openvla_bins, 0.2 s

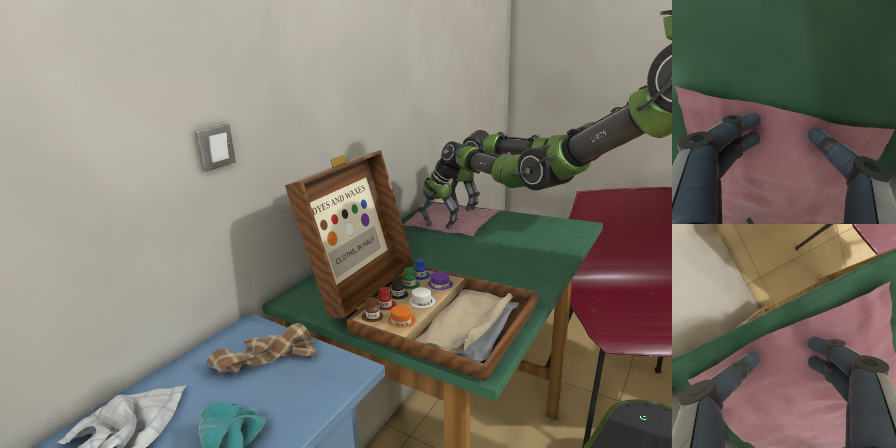R 460 -73 1680, 11 94 31, 52 21 -83, 51, tips 0 -34 146, 12 34 147, -12 34 147. L 340 -5 1528, 13 94 32, -85 -7 53, 52, tips 0 35 145, 12 -34 147, -12 -34 146. Base. Camera 1357, -10 -93 -34

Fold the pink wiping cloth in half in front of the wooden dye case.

128 131 129 128 128 128 105 128 128 128 128 128 128 128 128 128 128 131 129 128 128 128 105 128 128 128 128 128 128 128 128 128 128 128 128
